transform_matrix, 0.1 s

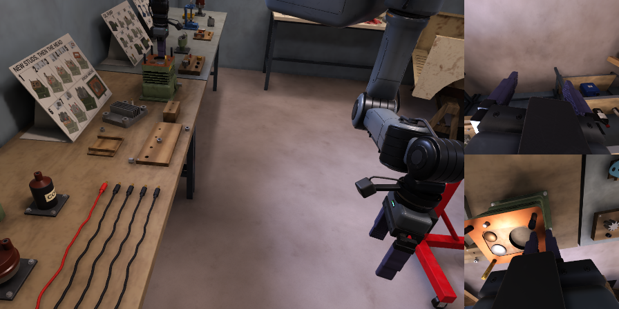R -25 -776 172, 0 0 -100, -76 -65 0, 19. L 361 441 193, 13 -4 -99, 87 48 9, 94. Base. Camera 880 488 673, -63 -54 -57, -69 72 8
right matrix: 0.649 -0.761 0.000 -0.025 -0.761 -0.649 0.001 -0.776 0.000 -0.001 -1.000 0.172; gripper: 0.019
left matrix: -0.471 0.873 0.125 0.361 0.877 0.479 -0.038 0.441 -0.093 0.092 -0.991 0.193; gripper: 0.094
base: 0.000 0.000 0.000

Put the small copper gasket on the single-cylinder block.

right matrix: 0.649 -0.761 -0.002 -0.025 -0.761 -0.649 0.001 -0.776 -0.002 0.001 -1.000 0.172; gripper: 0.034
